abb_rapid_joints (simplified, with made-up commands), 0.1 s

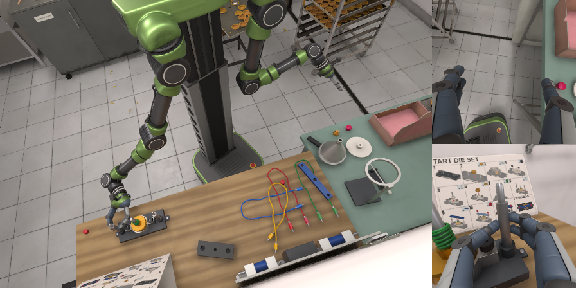R joints 100 22 42 84 -103 -26, 222 -745 940, 81 -58 0, -58 -81 -3, 12, tips 0 -14 144, 12 15 146, -12 15 146. L joints 72 -17 125 41 -77 79, 266 575 974, 17 54 -82, 95 -30 0, 126, tips 0 75 145, 12 -74 147, -12 -74 147. Torso joints 717. Base. Camera 740 -430 2047, -45 22 -87, 59 80 -10
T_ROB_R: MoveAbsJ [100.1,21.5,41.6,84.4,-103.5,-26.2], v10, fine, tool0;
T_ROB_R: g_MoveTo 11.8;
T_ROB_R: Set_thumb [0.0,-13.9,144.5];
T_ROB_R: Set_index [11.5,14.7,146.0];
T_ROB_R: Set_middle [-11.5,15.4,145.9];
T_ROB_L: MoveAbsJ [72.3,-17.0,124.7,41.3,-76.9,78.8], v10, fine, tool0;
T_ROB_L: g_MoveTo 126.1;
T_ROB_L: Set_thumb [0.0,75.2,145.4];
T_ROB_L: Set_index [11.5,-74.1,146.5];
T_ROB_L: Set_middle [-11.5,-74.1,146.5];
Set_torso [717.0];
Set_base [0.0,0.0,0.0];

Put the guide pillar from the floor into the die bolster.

T_ROB_R: MoveAbsJ [100.0,22.0,39.7,83.7,-103.1,-26.8], v80, fine, tool0;
T_ROB_R: g_MoveTo 0.2;
T_ROB_R: Set_thumb [0.0,15.0,127.5];
T_ROB_R: Set_index [11.5,-10.4,135.0];
T_ROB_R: Set_middle [-11.5,-7.6,134.9];
T_ROB_L: MoveAbsJ [72.2,-17.1,125.1,41.2,-76.9,79.0], v20, fine, tool0;
Set_base [-0.1,0.0,0.0];
